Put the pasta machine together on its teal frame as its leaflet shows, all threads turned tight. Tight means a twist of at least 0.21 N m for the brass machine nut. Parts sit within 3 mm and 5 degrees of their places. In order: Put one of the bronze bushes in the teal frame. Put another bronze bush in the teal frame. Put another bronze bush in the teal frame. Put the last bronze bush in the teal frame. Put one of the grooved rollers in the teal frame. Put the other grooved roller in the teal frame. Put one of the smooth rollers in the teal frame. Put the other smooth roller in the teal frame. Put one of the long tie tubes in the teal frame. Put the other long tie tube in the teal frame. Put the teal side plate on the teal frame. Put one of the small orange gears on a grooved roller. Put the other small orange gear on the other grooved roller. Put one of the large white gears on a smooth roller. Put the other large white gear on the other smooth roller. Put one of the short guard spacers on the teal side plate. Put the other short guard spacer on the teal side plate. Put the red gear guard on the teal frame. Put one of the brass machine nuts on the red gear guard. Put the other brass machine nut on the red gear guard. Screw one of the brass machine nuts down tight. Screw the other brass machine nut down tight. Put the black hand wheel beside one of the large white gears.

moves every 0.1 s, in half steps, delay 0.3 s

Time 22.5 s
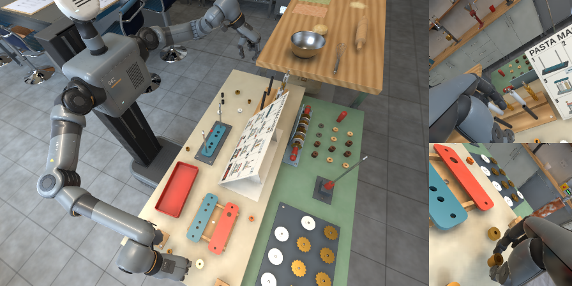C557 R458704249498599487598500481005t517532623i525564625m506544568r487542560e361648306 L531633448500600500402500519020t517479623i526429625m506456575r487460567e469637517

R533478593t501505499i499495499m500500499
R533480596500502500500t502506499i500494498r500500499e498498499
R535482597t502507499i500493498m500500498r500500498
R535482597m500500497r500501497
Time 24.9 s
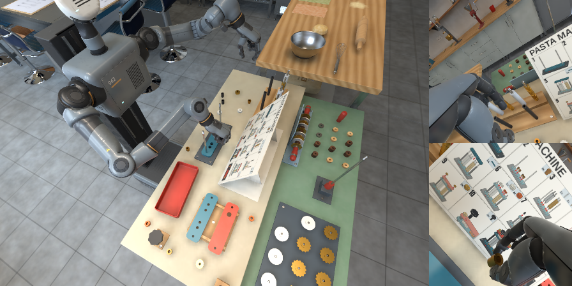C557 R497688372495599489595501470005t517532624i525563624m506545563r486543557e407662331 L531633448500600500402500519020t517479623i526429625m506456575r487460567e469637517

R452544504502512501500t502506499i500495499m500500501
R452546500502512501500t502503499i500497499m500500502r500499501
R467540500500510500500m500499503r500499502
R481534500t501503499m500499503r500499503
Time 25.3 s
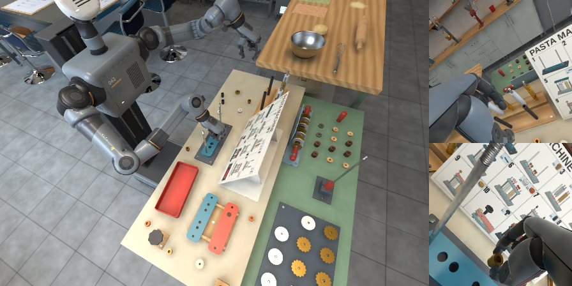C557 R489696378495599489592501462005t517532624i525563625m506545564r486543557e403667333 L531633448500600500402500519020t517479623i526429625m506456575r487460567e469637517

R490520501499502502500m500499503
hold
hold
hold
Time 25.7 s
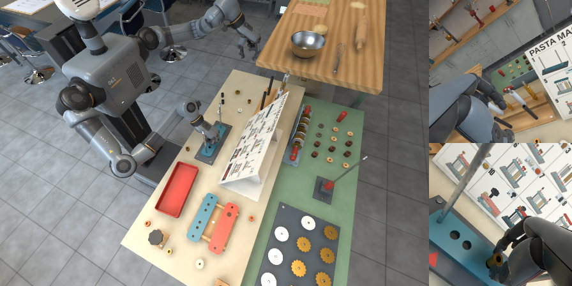C557 R484703378494599489590501457005t517532624i525563624m506544567r487542560e399671333 L531633448500600500402500519020t517479623i526429625m506456575r487460567e469637517

R501502498
R502504497
R501506498
R500506500
R500504500
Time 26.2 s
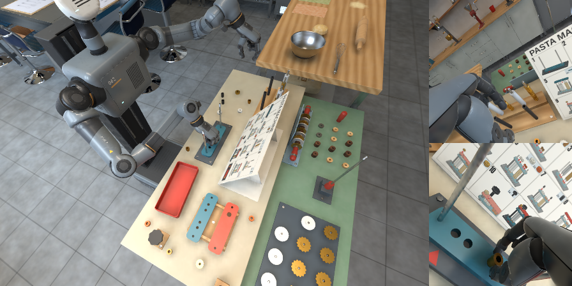C557 R484704378494599489590501457005t517532624i525563624m506544568r487542560e399671333 L531633448500600500402500519020t517479623i526429625m506456575r487460567e469637517

hold
hold
R500506500t500502500i500498500
R500510500t500501500i500501500
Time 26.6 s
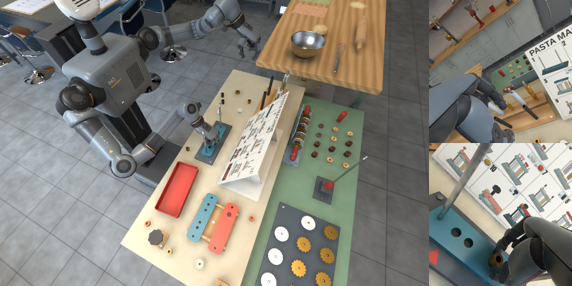C557 R484705378494599489590501457005t517532624i525563624m506544568r487542560e399671333 L531633448500600500402500519020t517479623i526429625m506456575r487460567e469637517

Rt500499500
Rt500499499i500503500
Rt500498500i500504501
Rt500497500i500505501
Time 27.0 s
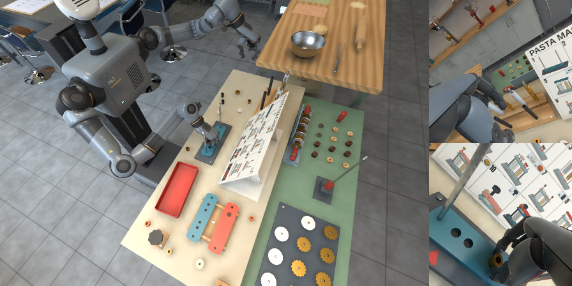C557 R484705378495599489590500457006t517531624i525563624m506544568r487542560e399671333 L531633448500600500402500519020t517479623i526429625m506456575r487460567e469637517

Rt501496500i501506501
Ri501507501
Rt501497500i501508501
Rt501497500i501508501
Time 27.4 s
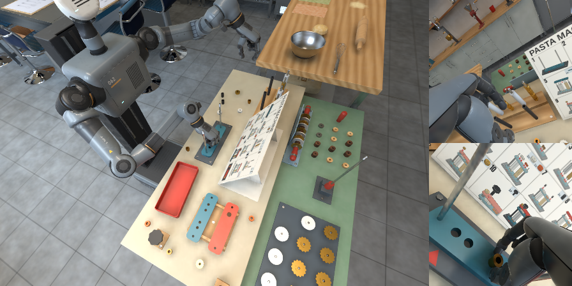C557 R484705378495599489590500457009t517528624i525564624m506544568r487542560e399672333 L531633448500600500402500519020t517479623i526429625m506456575r487460567e469637517

Ri501508502
Ri501508502
Rt500498500i501506502m500500507r500499507
Rt499503500i500502501m500500506r500499506
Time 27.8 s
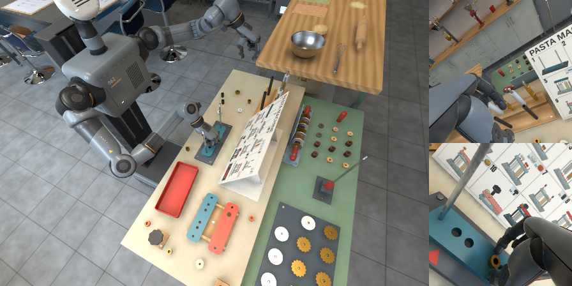C557 R484705378494599489590500457013t518525623i525566623m506544568r487542560e399672333 L531633448500600500402500519020t517479623i526429625m506456575r487460567e469637517

R501506498t499505499i500499500r500499504
R501494498499502502500t499503499i500501500
R504478498498506503500t500498500i500503501r500500501
R520458499496514502500t500494501i500504501m500500501e536482514
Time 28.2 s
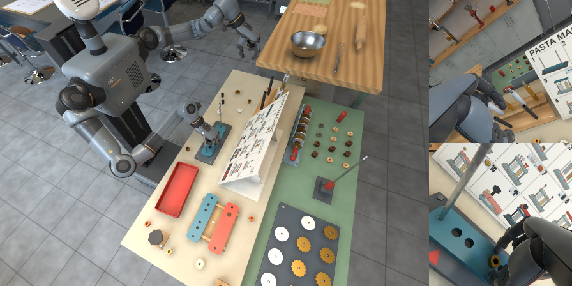C557 R484705378495599489590500457012t517527623i525566624m506544574r487541566e399672333 L531633448500600500402500519020t517479623i526429625m506456575r487460567e469637517

R535446497496522502500e555472526
R547442490495526504500
R549442479495526504500
R532452454495526504500
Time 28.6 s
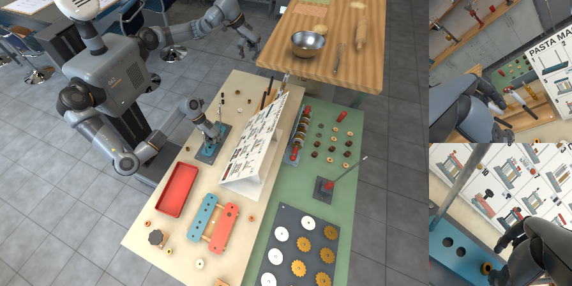C557 R488697377492599488585501448017t517523623i526570625m506544575r487540567e406668336 L531633448500600500402500519020t517479623i526429625m506456575r487460567e469637517

R510466430493528503500
R492480414493528503500
R479490403494528506500
R473498399496528507500e475492462
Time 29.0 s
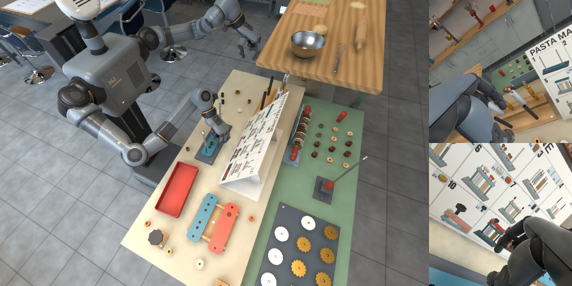C557 R495687368486598487573501432018t517522624i526570625m506544575r487541567e413662339 L531634448500600500402500519020t517479623i526429625m506456575r487460567e469637517

R470502399495528504500e472476448
R465504399495528504500e469466442
R461506398497526505500e464470446
R460508400497524505500e461484458
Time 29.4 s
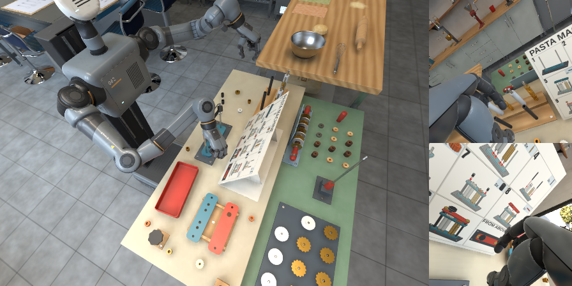C557 R489686346479597487556501417018t517522624i526570625m506544575r487541567e408660330 L531634448500600500402500519020t517479623i526429625m506456575r487460567e469637517

R459510402497522505500e460492467
R458514403497520505500e457496470
R456516402500518504500e456496472
R455516404500518504500e455496473
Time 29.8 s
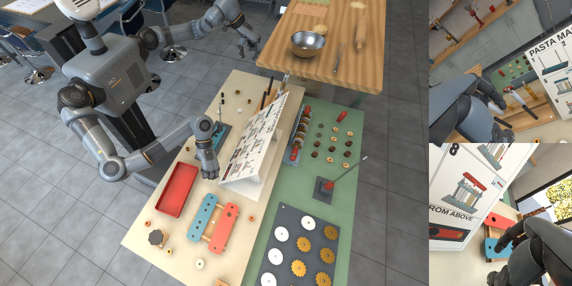C557 R480688324473596489540501408018t517522624i526570625m506544575r487541567e399656320 L531633448500600500402500519020t517479623i526429625m506456575r487460567e469637517

R454518406498518503500e457494474
R453520407498516503500
R451520406498514503500
R449522405498512503500
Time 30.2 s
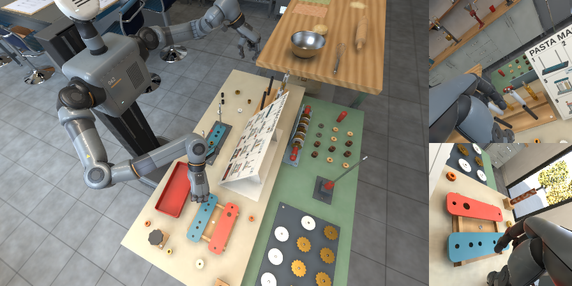C557 R470691303469595492527501404018t517522624i526570625m506544575r487541567e389655314 L531633448500600500402500519020t517479623i526429625m506456575r487460567e469638517

R448522407499512502500
R449524410499512502500
R449526410499510502500e465486487
R452524416499508502500
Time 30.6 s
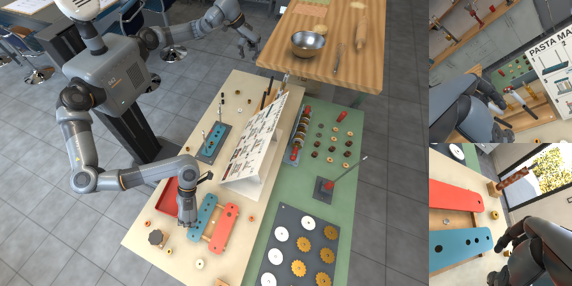C557 R459696282466594495517501401018t517522624i526570625m506544575r487541567e380654310 L531633448500600500402500519020t517479623i526429625m506456575r487460567e469638517

R455522423499508502500
R466516442499506502500
R477510461
R488506482498502499500
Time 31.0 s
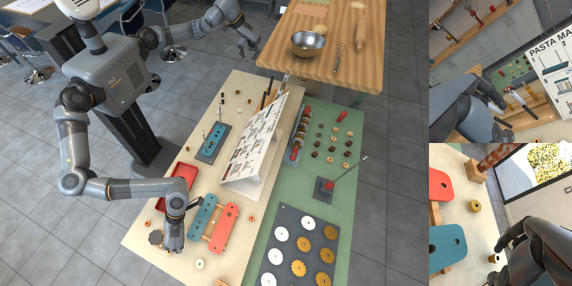C557 R448701263464593497509501400018t517522624i526570625m506544575r487541567e374651308 L531633448500600500402500519020t517479623i526429625m506456575r487460567e469637517

hold
hold
hold
R498508499
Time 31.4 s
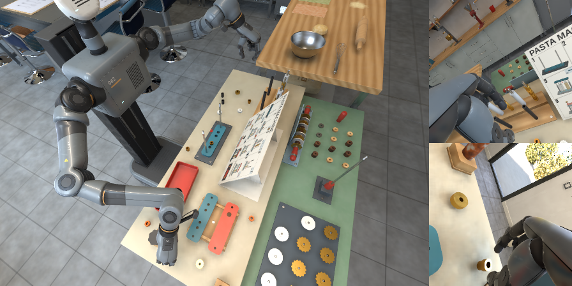C557 R444703258464593497508500400018t517522624i526570625m506544575r487541567e372651308 L531633448500600500402500519020t517479623i526429625m506456575r487460567e469637517

R497518498t500504500i500497500
R498522499t500506500i500495500
R499522502t500506500i500495500
R499520502t500505500i500495500
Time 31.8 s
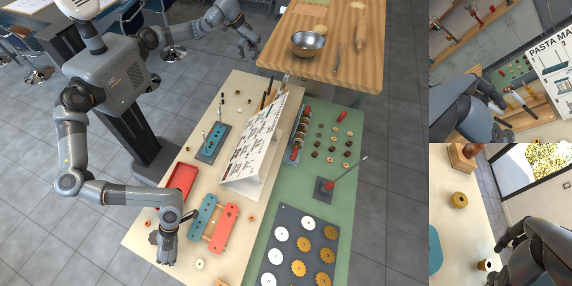C557 R444705258464593497508500400017t517523624i526570625m506544575r487541567e372652308 L531633448500600500402500519020t517479623i526429625m506456575r487460567e469637517

R500518500t500499500i500495500
R500510500i500495500
Ri500494500
R500500500t500504499i500497499
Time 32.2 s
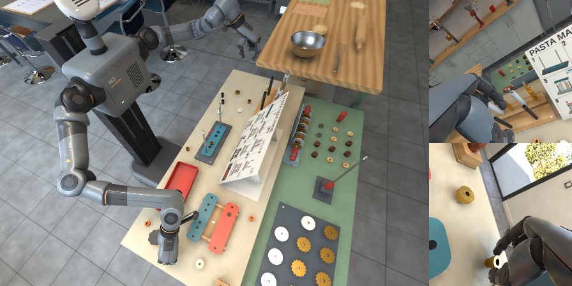C557 R444709258464593497508500400008t517529624i525563625m506544575r487541567e373654309 L531633448500600500402500519020t517479623i526429625m506456575r487460567e469637517

Rt501509498i500495497m500500497r500500498
Rt501508499i500497498r500500497
Ri500496499m500500497
Rt501505499i500495499m500500497r500500497
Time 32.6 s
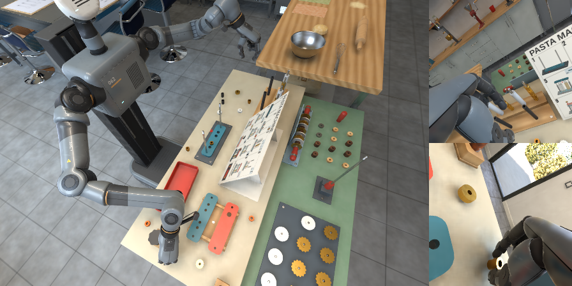C557 R444710258464593497508500400007t516528623i525560625m506544574r487541566e373654309 L531633448500600500402500519020t517479623i526429625m506456575r487460567e469637517

Ri500494498m500500497r500500497
Rm500500497
Rm500500497r500500497
R500498500t501506499m500500497
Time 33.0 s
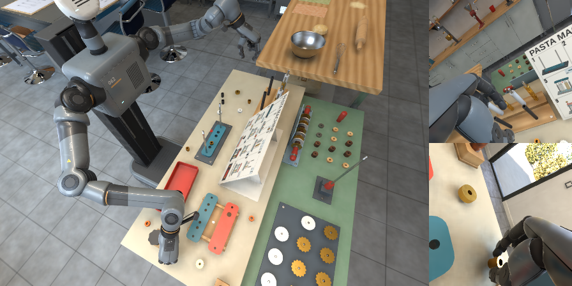C557 R444710258464593497508500400006t517530623i525561625m506544570r487541562e373654309 L531633448500600500402500519020t517479623i526429625m506456575r487460567e469637517

R500492500r500501498
R500486500m500501498
R499484502500498500500r500501499
R501486506i499494498r500501499
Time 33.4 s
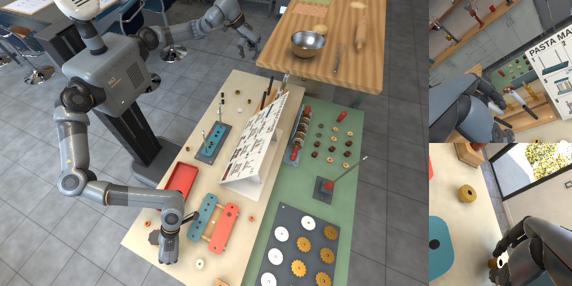C557 R444709258464593497508500400006t516529623i525560624m506544567r487541559e372654309 L531633448500600500402500519020t517479623i526429625m506456575r487460567e469637517

R507488514500498500500m500500499
R513488525500496500500t501507498r500501499
R519486541502494501500i499493498m500500499e504496498
R527484558502492501500r500500499e507496500
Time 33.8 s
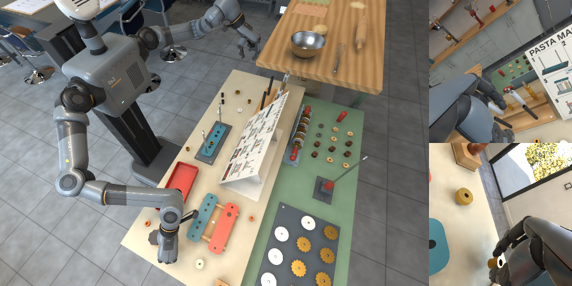C557 R445706259464593497509500400007t516529623i525560624m506545565r487542558e372653309 L531633448500600500402500519020t517479623i526429625m506456575r487460567e469637517

R535478575500488500500m500500499
R540474588500486500500
R542474594502486501500
R543474592502486501500
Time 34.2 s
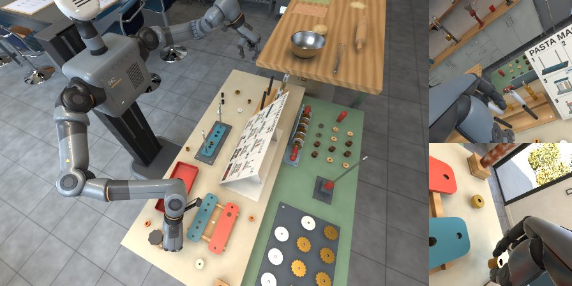C557 R451702271464593494516500401006t516530623i525560625m506545564r486543557e373653309 L531633448500600500402500519020t517479623i526429625m506456575r487460567e469637517

R543476592500486500500e536506511
R544474593500486500500e542502513
R543474595502486501500e546504518
R543474592502484501500e548506522
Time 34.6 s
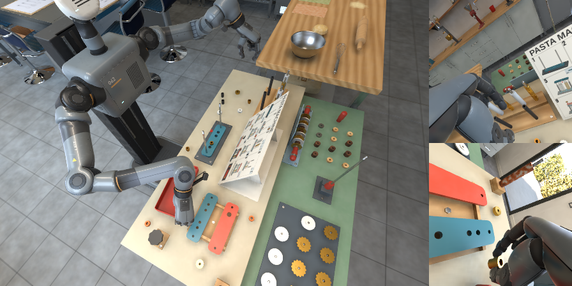C557 R460697292465593491527500404006t516530623i525560625m506545564r486543557e380655311 L531634448500600500402500519020t517479623i526429625m506456575r487460567e469637517

R543476592502484501500e551500521
R543476592500486500500e555476514
R542474594500486500500t503507499e558454509
R541474591500486500500e559448512
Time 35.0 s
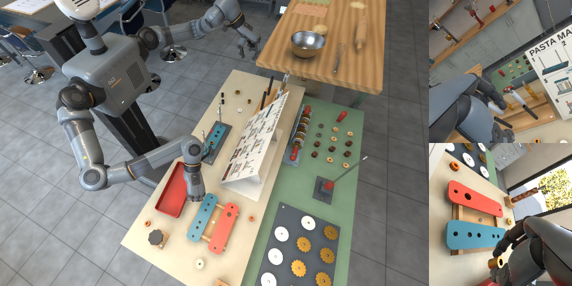C557 R470691312466593487538501407006t516530623i525560625m506545564r486543557e390655315 L531634448500600500402500519020t517479623i526429625m506456575r487460567e469637517

R542476594503484499500e560456522
R542478594503484499500e557466530
R541480595500482500500e558466535
R538482596500482500500e557456537
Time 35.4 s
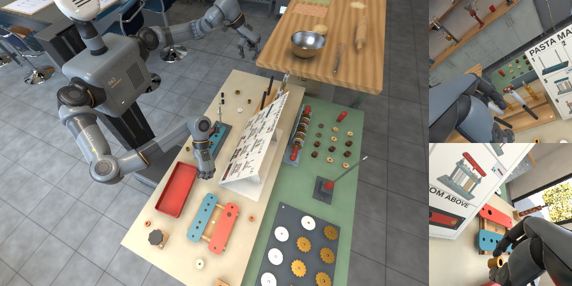C557 R479686333468593483548501412006t517530624i525560625m506545564r486543557e404645319 L531633448500600500402500519020t517479623i526429625m506456575r487460567e469637517

R537482598503480499500e554440538
R535486597503478499500e553436544
R529492591501478498500e544436543
R522500583501476498500e538438541
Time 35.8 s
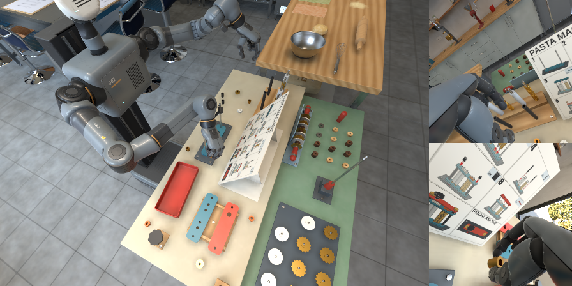C557 R488682354470593479560502420006t517530624i525561625m506545564r486543557e417635327 L531634448500600500402500519020t517479623i526429625m506456575r487460567e469637517

R509512568501474498500e525466528
R498524551503474499500
R480540527503474499500
R465554506500474500500
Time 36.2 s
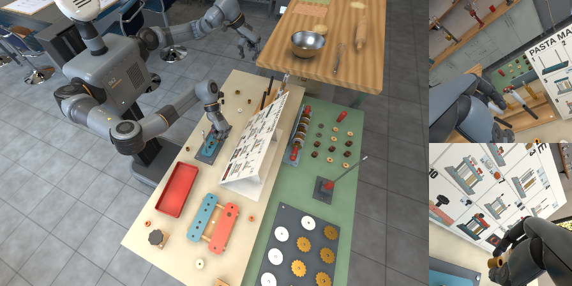C557 R493683372475593474574501432006t517530624i525561625m506545564r486543557e425624336 L531634448500600500402500519020t517479623i526429625m506456575r487460567e469638517

R458562494500474500500
R457566493503474499500
R467554495503482499500e479516477
R481538497500490500500e489506488
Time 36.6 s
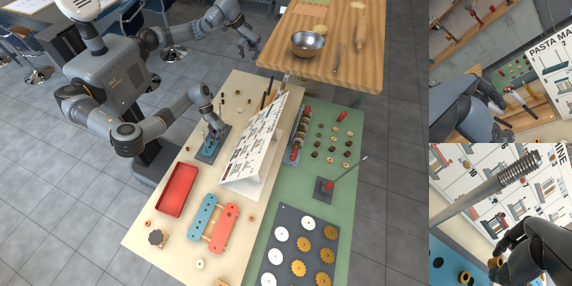C557 R487694376480593470586501448006t517530624i525561625m506545564r486543557e421628331 L531633448500600500402500519020t517479623i526429625m506456575r487460567e469638517

R491520499
R498506499
hold
hold
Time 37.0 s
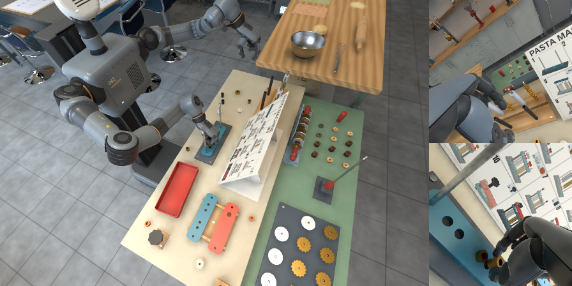C557 R482703375484594469590501457006t517530624i525561625m506545564r486543557e418631328 L531634448500600500402500519020t517479623i526429625m506456575r487460567e469638517

R501502498
R501506498
R501508498
R500508500t500507498
R500506500
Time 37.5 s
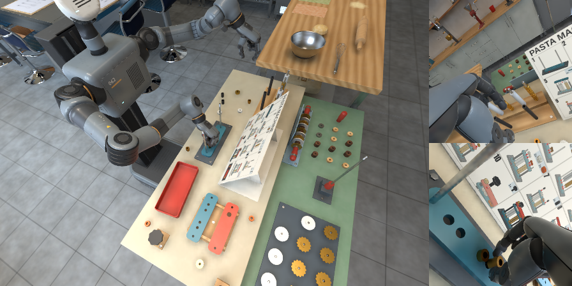C557 R482703375484594469590501457006t517530624i525561625m506545564r486543557e418631328 L531633448500600500402500519020t517479623i526429625m506456575r487460567e469638517

R500504500
R500504500t502507498i500494498
hold
hold
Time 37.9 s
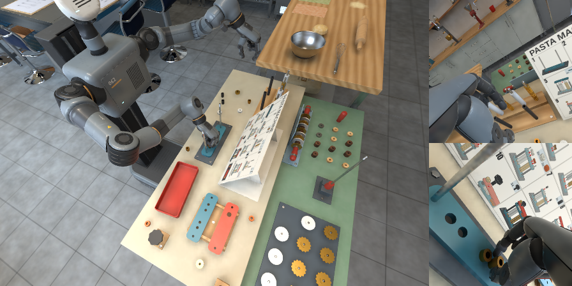C557 R482704374484594469590501457006t516530623i525560624m506545564r486543557e418632328 L531633448500600500402500519020t517479623i526429625m506456575r487460567e469638517

R500500500
R499496502
R500492500t502506499i499496499
R500492500
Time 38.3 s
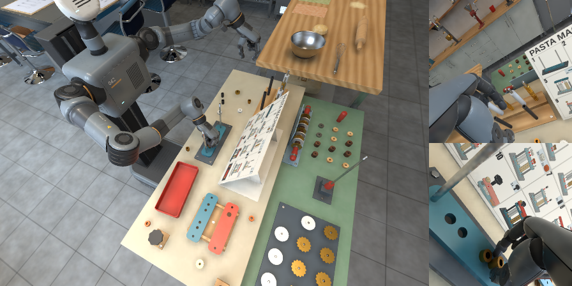C557 R483704374484594469590501457006t516529623i525560624m506545564r486543557e418632328 L531633448500600500402500519020t517479623i526429625m506456575r487460567e469638517

hold
Ri500493498m500500501
hold
Rt501507499i499492498
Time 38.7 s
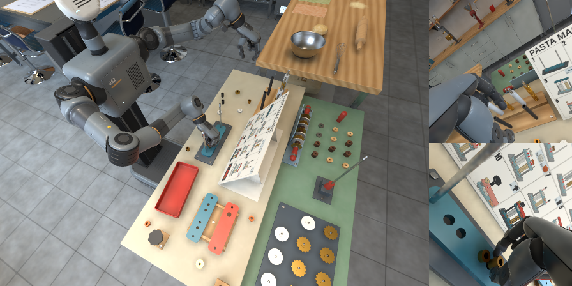C557 R482703375484594469590502457006t517530623i525561625m506545564r486543557e418631328 L531634448500600500402500519020t517479623i526429625m506456575r487460567e469638517

hold
R500502500
R498506499
R498508499
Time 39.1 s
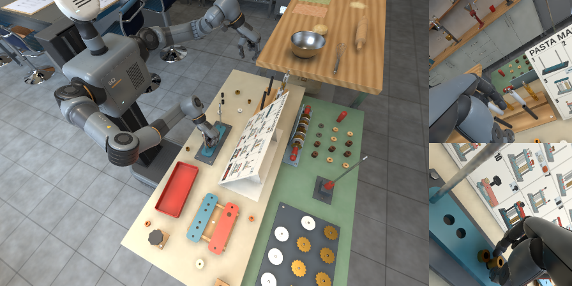C557 R482703375484594469590502457006t516530624i525560625m506545565r486543557e418631328 L531633448500600500402500519020t517479623i526429625m506456575r487460567e469638517

R500506500t502508498m500500499
R500504500
hold
hold
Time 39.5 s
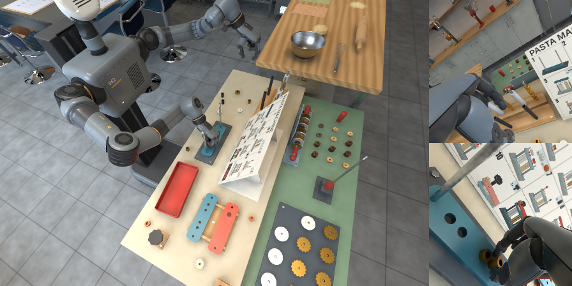C557 R482704374484594469590501457006t516530624i525560625m506545564r486543557e418632328 L531633448500600500402500519020t517479623i526429625m506456575r487460567e469638517

R500500500
R500496500
R500492500t503507498i500495498
R500490500
hold
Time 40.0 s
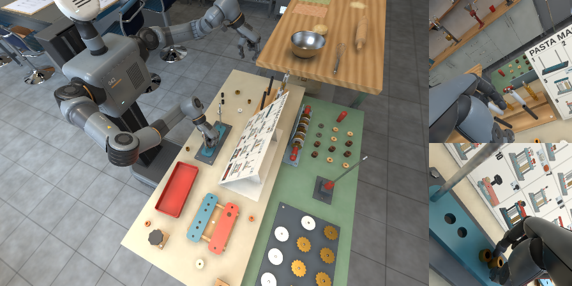C557 R482704374484594469590501457006t516530624i525560625m506545564r486543557e418632328 L531634448500600500402500519020t517479623i526429625m506456575r487460567e469638517

Ri499492498m500500501
hold
hold
R498504499
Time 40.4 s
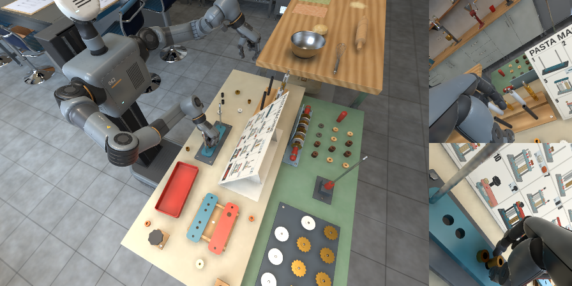C557 R482703374484594469590501457006t518530623i525561625m506545564r486543557e418631328 L531633448500600500402500519020t517479623i526429625m506456575r487460567e469638517

R497508501
R497510501
R500508500
R500506500t501508498i500493497m500500499
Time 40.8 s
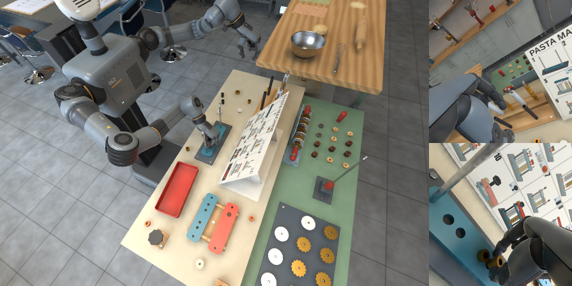C557 R482704374484594469590501457006t517530623i525561625m506545565r486543557e418632328 L531633448500600500402500519020t517479623i526429625m506456575r487460567e469638517

hold
hold
hold
R499500502
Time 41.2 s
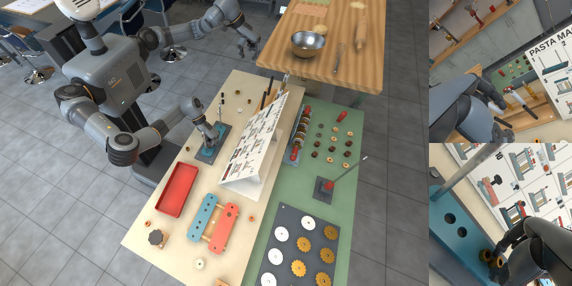C557 R482704374484594469590501457006t517530623i525560625m506545564r486543557e418632328 L531633448500600500402500519020t517479623i526429625m506456575r487460567e469638517

R499496502
R500492500t501507499i499495499
R500492500
Ri499493498m500500501
